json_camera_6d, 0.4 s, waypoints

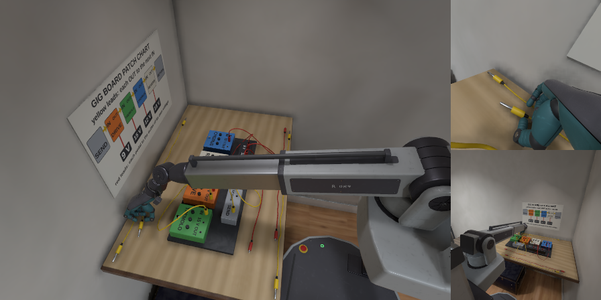R -314 269 969, 2 90 44, -100 3 0, 10, tips 17 27 104, 18 68 106, 7 36 86, -9 31 78, -18 32 70. Base. Camera 902, -1 -69 -72
{"arm": {"position": [-0.314, 0.269, 0.969], "rotation": [0.014, 0.444, -0.896, -1.000, 0.027, -0.002], "gripper": 0.010, "thumb": [0.017, 0.027, 0.104], "index": [0.018, 0.068, 0.106], "middle": [0.007, 0.036, 0.086], "ring": [-0.009, 0.031, 0.078], "little": [-0.018, 0.032, 0.070]}, "base": [0.000, 0.000, 0.000]}

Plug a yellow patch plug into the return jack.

{"arm": {"position": [-0.314, 0.284, 0.971], "rotation": [0.017, 0.444, -0.896, -1.000, 0.022, -0.008], "gripper": 0.009, "thumb": [0.017, 0.027, 0.104], "index": [0.017, 0.068, 0.105], "middle": [0.007, 0.036, 0.086], "ring": [-0.009, 0.031, 0.078], "little": [-0.018, 0.032, 0.071]}, "base": [0.000, 0.000, 0.000]}
